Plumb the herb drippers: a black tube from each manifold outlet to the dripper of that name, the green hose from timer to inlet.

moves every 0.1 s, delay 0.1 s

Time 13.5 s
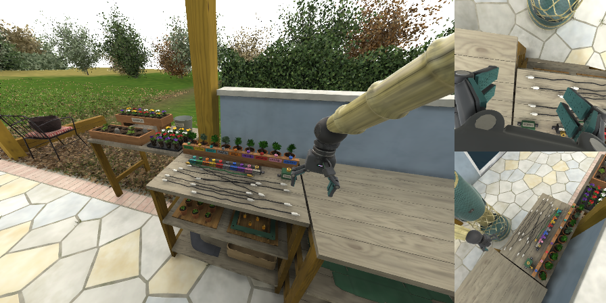C529 R579599360500600500410500544112e578466266 E526530

hold
B500500503
B501500510
B502500520
R499500501 B502500531
R498500501 B503500540
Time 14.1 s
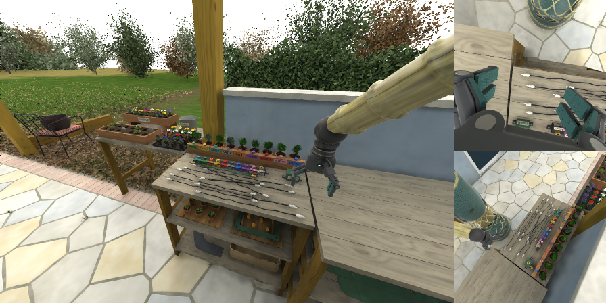C529 R579599360500600500410500544112e579466265 E526530

B504500548
R499500501 B504500556
B505500563
B505500569
R499500501 B506500573
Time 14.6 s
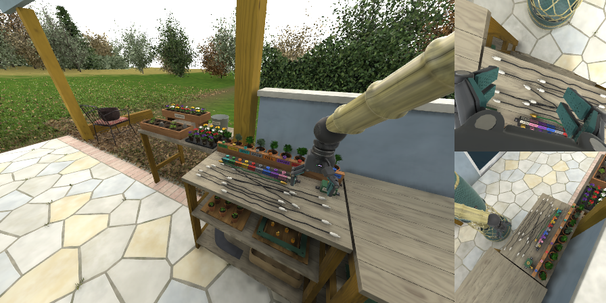C529 R578599360500600500410500544112e578466266 E526530

B506500576
R499500500 B506500578
B506501579
B506501578
B506501575
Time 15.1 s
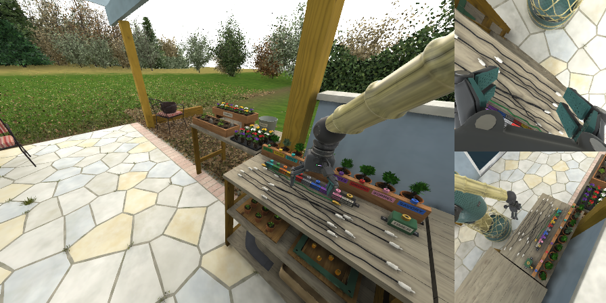C529 R578599360500600500410500544112e578466266 E526530

B506500572
B505500567
B505500561
B505500554
R501500500 B504500547
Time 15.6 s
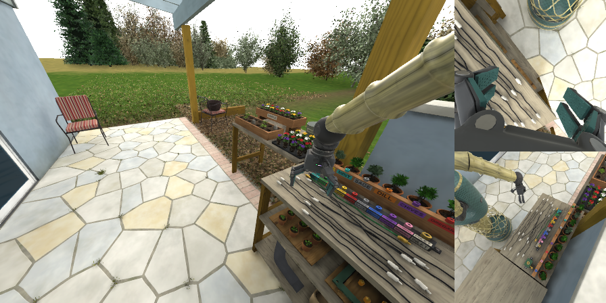C529 R578599360500600500410500544112e579466264 E526530

R501500499 B503500538
B502500528
R501499499 B501500518
B501500508
R501500499
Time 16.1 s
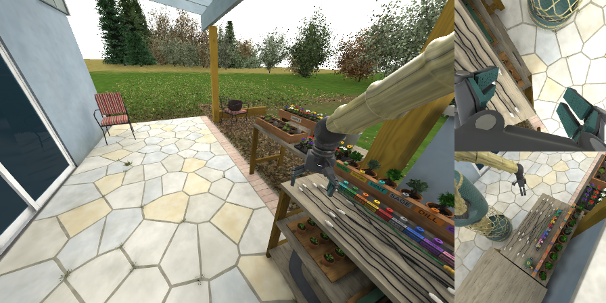C529 R579599360500600500410500544112e578466265 E526530

hold
hold
hold
hold
E495500
E477502
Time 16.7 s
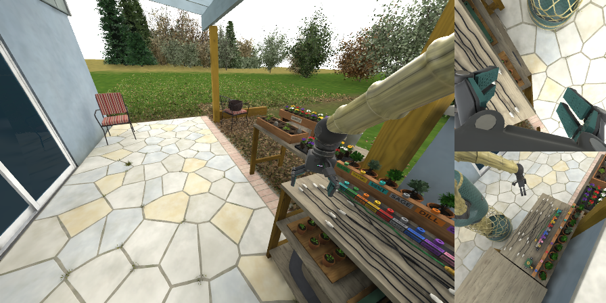C529 R579599360500600500410500544112e578466266 E526530

E447505
E414508
E385510
E366512
E360513
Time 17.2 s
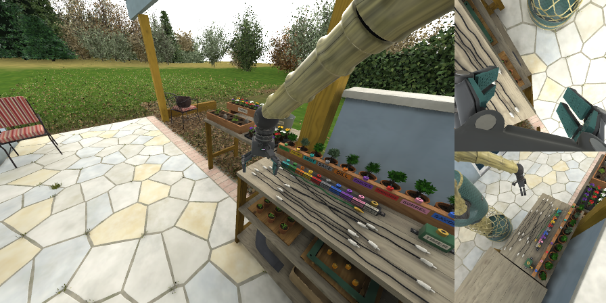C531 R522598381500600500400500506112e558465294 E503532

E366512
E386510
E415507
hold
hold
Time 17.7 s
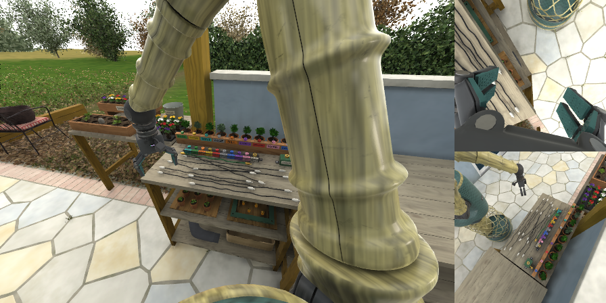C535 R425597364500600500417500444112e506464317 E466535

hold
hold
hold
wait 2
R511504504500508500460
R523507508500516500460
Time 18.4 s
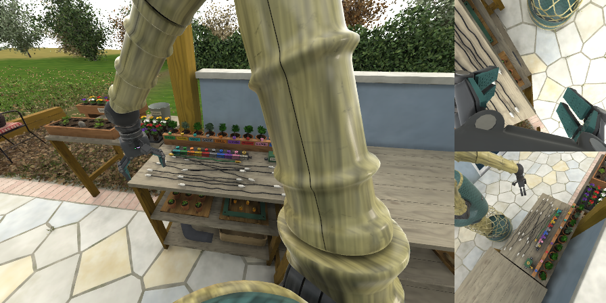C535 R422597362500600500418500443112e504464317 E464535

R527508510500518500460
R527508510500518500460
R526509510500518500500
R526509510500518500500
R526508510500518499500
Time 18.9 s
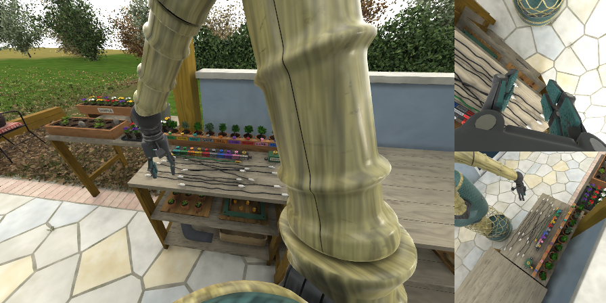C535 R437602368499600500403499475057e506462314 E464535

R526508510500518499500
R525508510501518500500
R526509509500517500500
R526509509500517499500
R526508510500518499500
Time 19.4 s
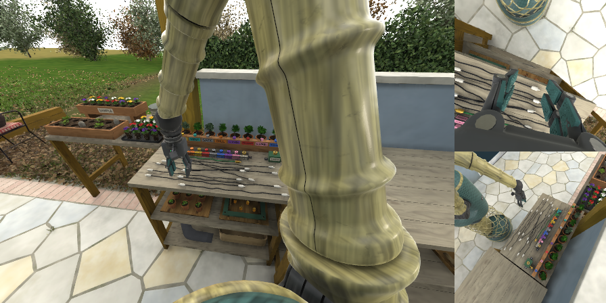C535 R451607373499600500400499509057e506461313 E464535

R526508510500518500500
R526508510501518500500e501500502
R526509510501518499500e499501502
R526509509500518499500e498502502
R525508509500518500500
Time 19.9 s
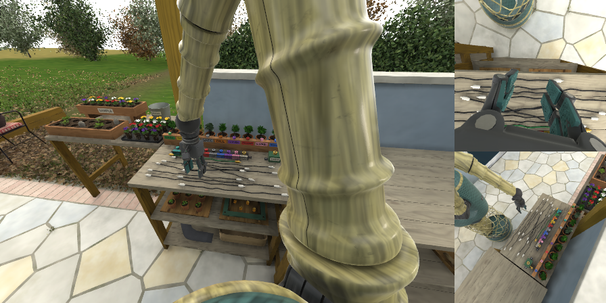C535 R466612379500600500410500543057e507462313 E464535

R526508510500518500500
R527509510500518499500
R526509510500517499500
R525508509500517499500
R526508509500518500500
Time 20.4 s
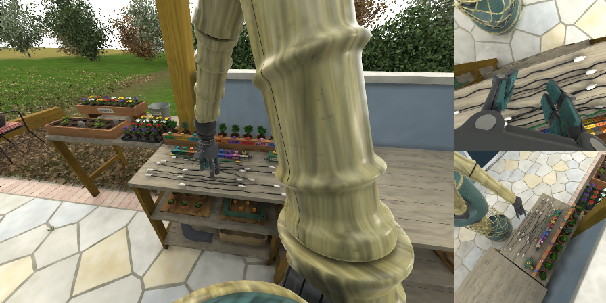C535 R480617384500600500430500571057e506463316 E464535

R526508510501518500500
R526509510501518499500
R525509509500518499500
R525508509500518500500
R527508510500518500500
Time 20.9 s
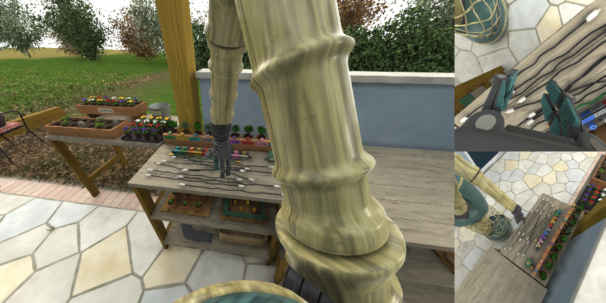C535 R495621390500600500459500591057e506465321 E464535

R527509510500518499500
R525509510500517499500
R525508510501517500500
R526508509501518500500e505506513
R525509509500518499500e503507514
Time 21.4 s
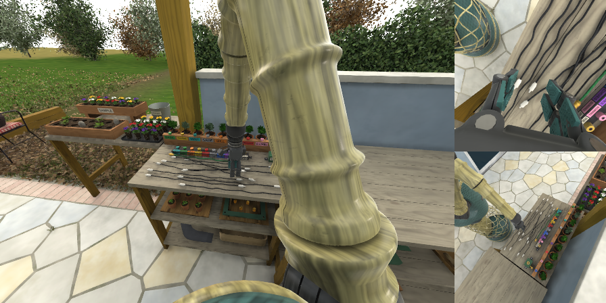C535 R511627396499600500496500600057e508469329 E464535

R522509509500518499500e500508513
R520509508500518500500e498508512
R519508507500518500500e498508511
R518508507500517499500
R519511507500514499500
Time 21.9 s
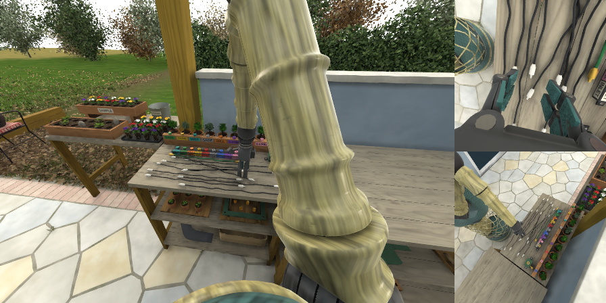C535 R522631400500600500527501596057e508473335 E464535

R519511506501511500500
R513507504501506500500
hold
hold
hold
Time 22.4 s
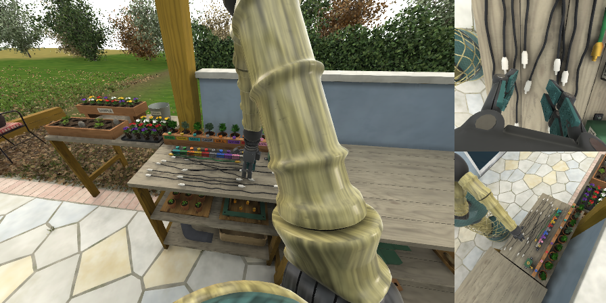C535 R528635402500600500540500592057e510476340 E464535

hold
hold
R501513500500506500466
R502525501500510500500
R502526502500507500500
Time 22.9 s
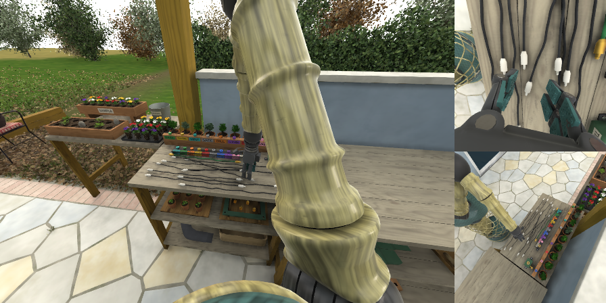C535 R529641403500600500547500589043e510479345 E464535

R501520501500503500500
R500513499
R499509499
R499505500
R500504500500500500490
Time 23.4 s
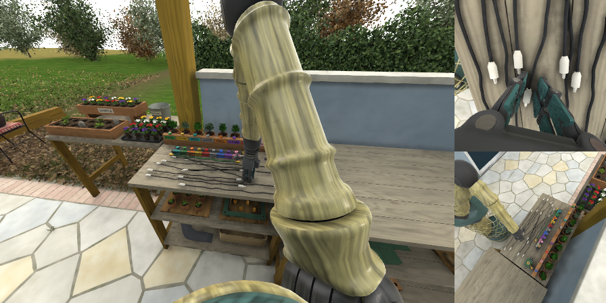C535 R529647403500600500549500587023e511483350 E464535

R500504500500500500490
R500504500500500500490
R500503500500500500487
hold
hold
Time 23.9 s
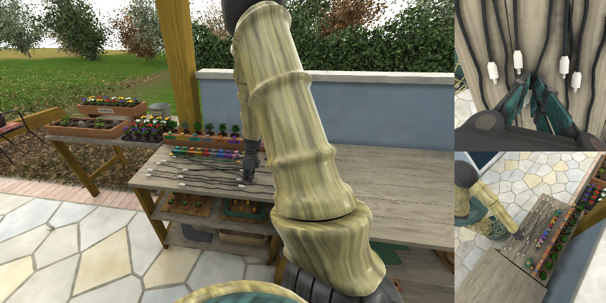C535 R529647403500600500549500587012e511483350 E464535

hold
hold
R498488501503502501500
R497475502506504503500
R493470504510507506500
R489476506514509507500
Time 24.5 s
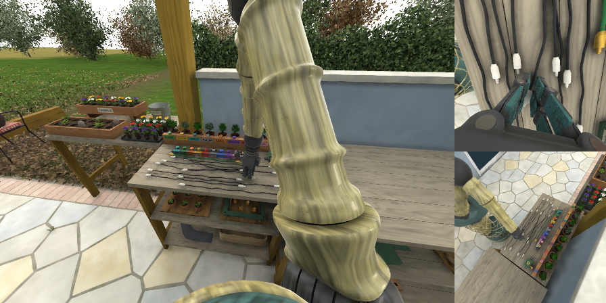C535 R528641403497600507553496585012e513479345 E464535

R484483511515509507500
R479489515514509507500
R477492516514509508500
R476493516515509508500
R477493516516509508500
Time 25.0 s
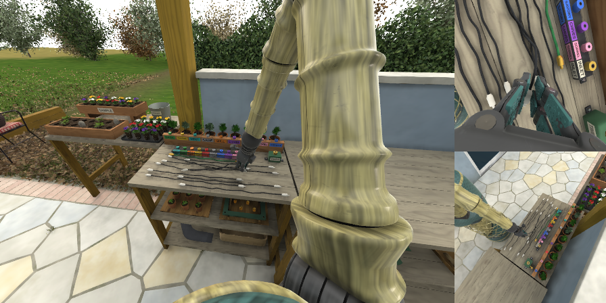C535 R518633411488593535569483571012e537471340 E464535

R476493516515509508500e567520518
R476493516515509508500e557526522
R475493516516509507500e548531524
R476493516516508508500e538534526
R477494516515508508500e525534527
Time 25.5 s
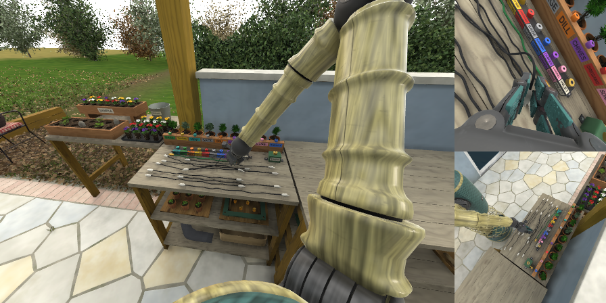C535 R503629421485575565583475549012e570485352 E464535

R476493516515509508500e514533528
R476493516515509508500e502531527
R476494516516509508500e491528527
R476494515516509508500e482526526
R476494515515509508500e475523524
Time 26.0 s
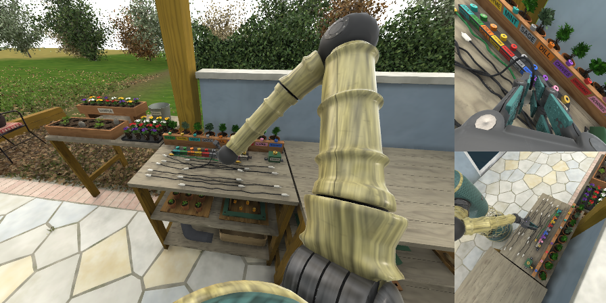C535 R492626429489554583593476528012e571498364 E464535

R476494515515509507500
R476495515515508507500
R476495516515508507500
R478495517515509507500
R481496519515509507500
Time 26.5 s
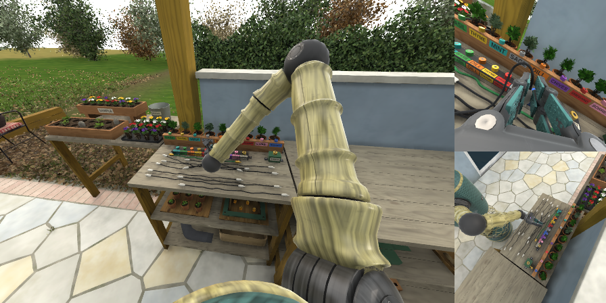C535 R479622438499528596599485506012e555510375 E464535

R485497521515509507500e464522514
R490498524515509507500e468523512
R495500529513507506500e477523511
R499501532510505505500e485520509
R501501523505503503500
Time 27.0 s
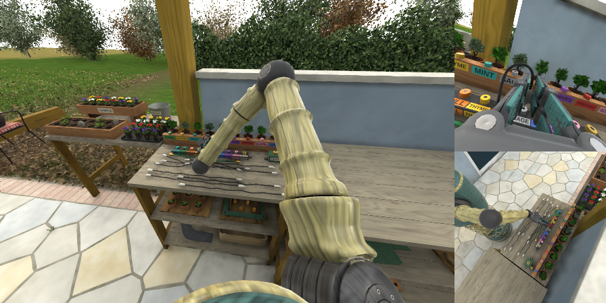C535 R474621452513503599599498487012e538522383 E464535

R501500512
R501499504
hold
hold
hold
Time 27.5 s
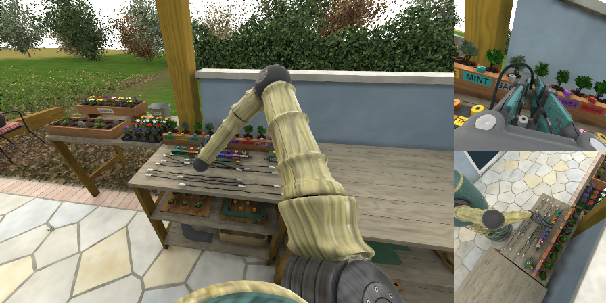C535 R474621457514500599599500486012e537525384 E464535

hold
hold
R499499499
hold
R499499499
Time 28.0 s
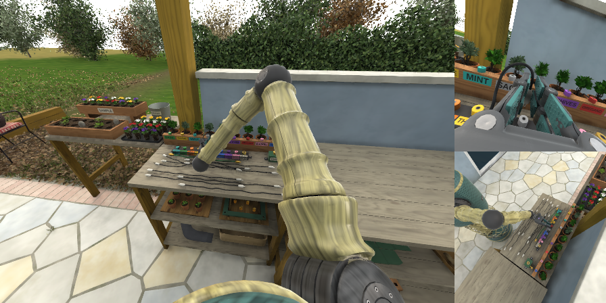C535 R474621457514501599599500486012e537525384 E464535

hold
hold
R504517499
R508532499
R507527503
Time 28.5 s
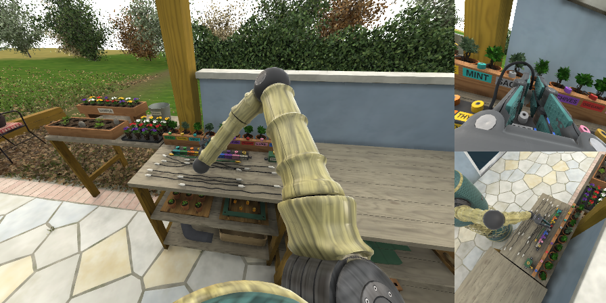C535 R475626457514501599599500486012e536527386 E464535

R503514506
R501505504500500500500
R502502502
R500502503
R498503503
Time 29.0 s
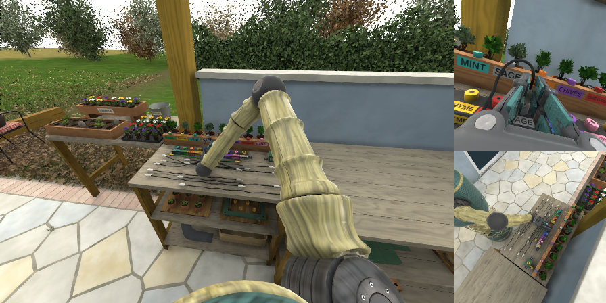C535 R477632459514500599599500486012e535533388 E464535

R498508502
R499511500e494506502
R500515500
R499519500498500500500
R499517499499500500500
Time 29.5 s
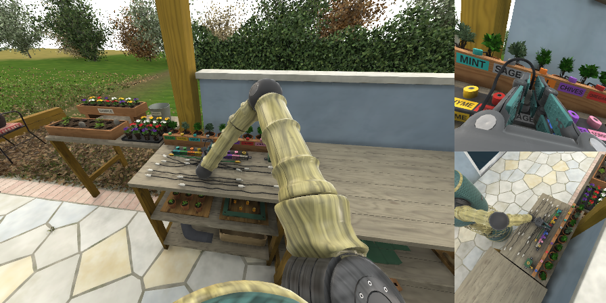C535 R477635460515498599599500485012e533535389 E464535

R499515498500499500500
R499514500495499501500
R499513501489499501500
R499513501492499501500
R499513499497499500500
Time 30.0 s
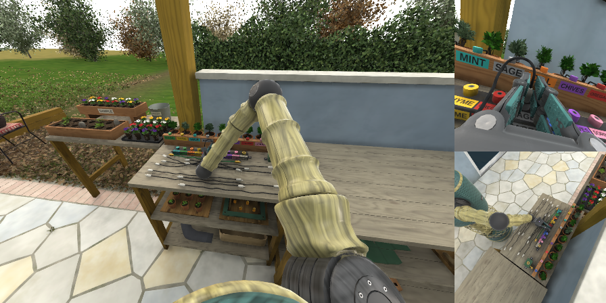C535 R477635460515500599599500485012e533536390 E464535

R498513499498500500500
R499512499
hold
hold
R499505500497499500500
R499499500498499500500
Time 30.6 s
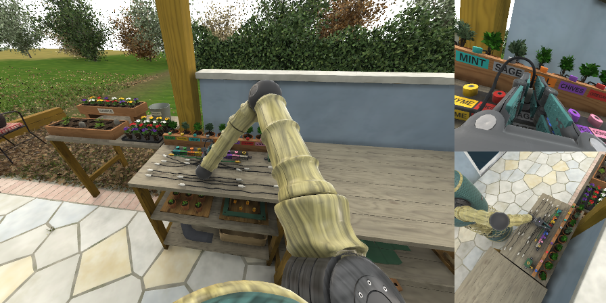C535 R477635460515499599599500485012e532536389 E464535

R499497500
hold
hold
R499492499
R499487499e502491497
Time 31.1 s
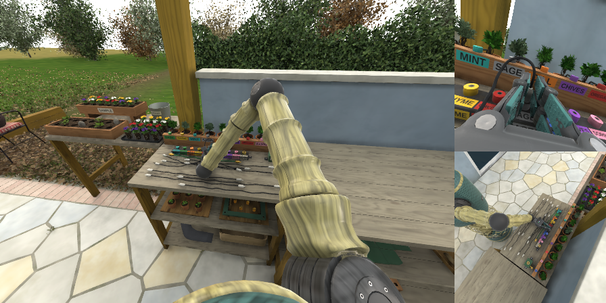C535 R477635459514501599599499486012e534535388 E464535

R499481499e501488496
R498478498
R497482497
R497487498
R495485497
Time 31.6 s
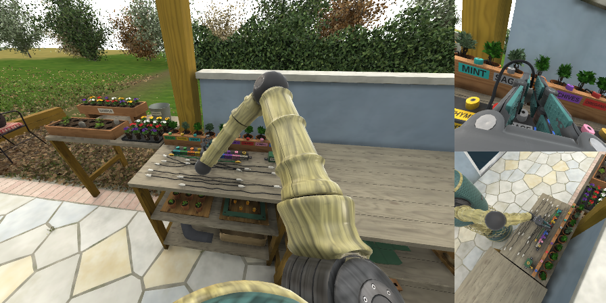C535 R476627459514500599599500486012e536530386 E464535

R494484491
R496489473
R502497458499499499500e500487494
R509502460494495496500
R513503470490492493500
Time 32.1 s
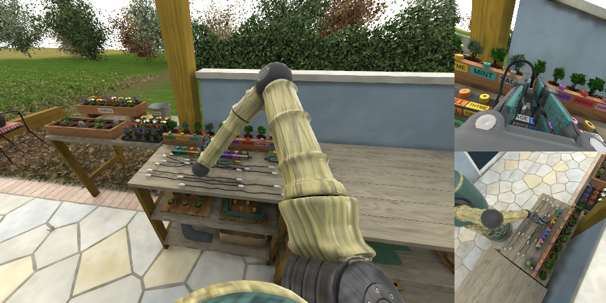C535 R475622446512502599599498488012e537523383 E464535

R519503477487491492500
R523505481486491492500
R524505482486490492500e538476483
R525505483486490491500
R525504482486490491500
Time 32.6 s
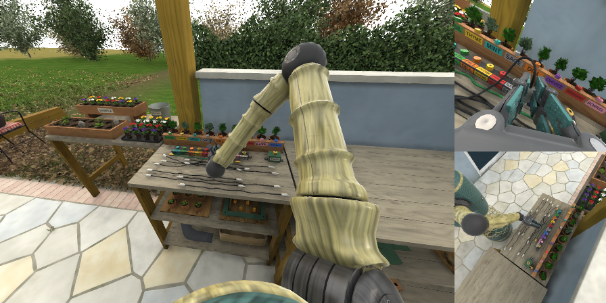C535 R487624434496526597598483509012e554511376 E464535

R525504482487490492500
R525505483487490492500e532478476
R525505483486490491500
R524504482486491491500
R525503482487491492500
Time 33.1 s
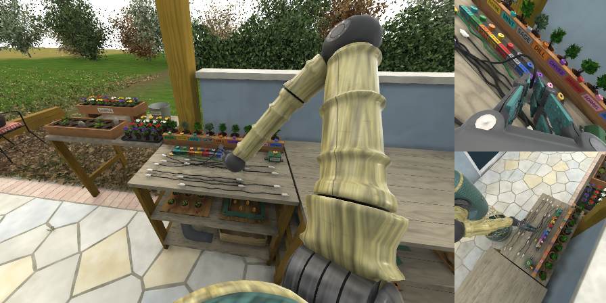C535 R502627423484553583589472536012e576496361 E464535

R525504483486490492500
R525504484486490491500e499470471
R524504483487491491500e489469472
R524504482487491491500
R525503483486491491500
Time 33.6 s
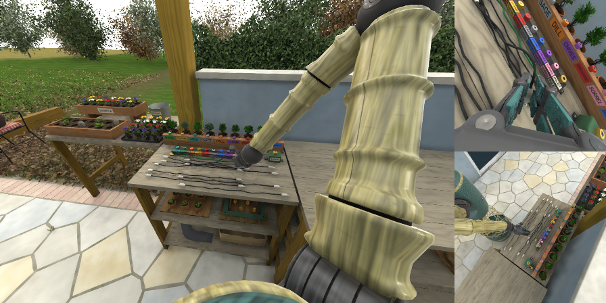C535 R515629414479573566577471557012e579485348 E464535

R526502485486490491500
R525502486486490491500
R524502486486491491500
R524501487487490491500
R525501488487490491500
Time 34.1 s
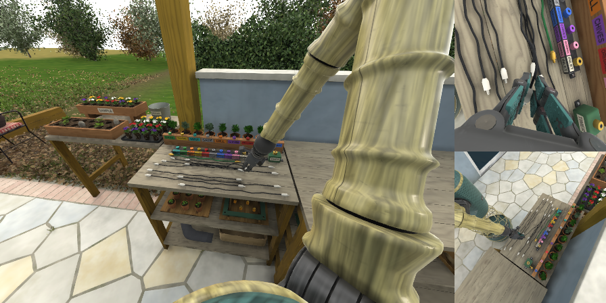C535 R529631406482590540560477577012e566472337 E464535

R526500489486490491500
R525499490486490490500
R524499491487490490500
R524499491487490491500e468501505
R526498492487491491500e474503506
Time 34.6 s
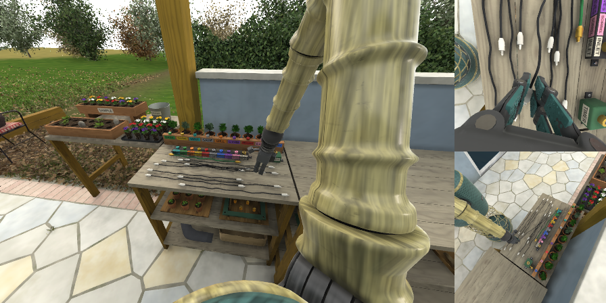C535 R543630399492599514541491591012e547467334 E464535

R529498492489492492500e480503506
R534497491493495495500
R538495489
R541494489
R541494488
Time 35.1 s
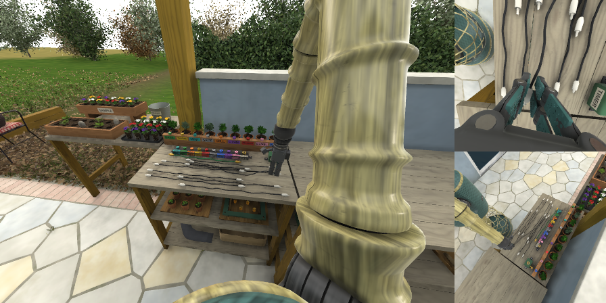C535 R561628394499600500531500595012e544468334 E464535

R540495488
R540495489
R541494489e526498489
R541494489e524498489
R541495488e510499495
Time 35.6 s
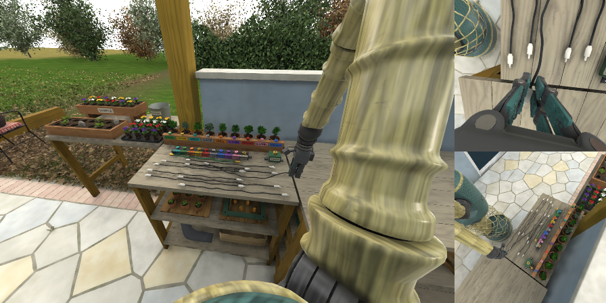C535 R584625387499600500532500595012e560465328 E464535

R537495489e498500501
R522496494e495500502
R507498498e495500502
Re495500502
hold
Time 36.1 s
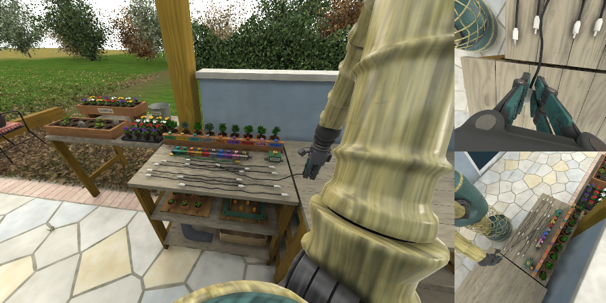C535 R597624383500600500532500595012e562465327 E464535

R501499497
R511495482500502500500e493495494
R520490466500504500500e484492491
R523488460500505500500e481492491
R524488461500505500500e480495495
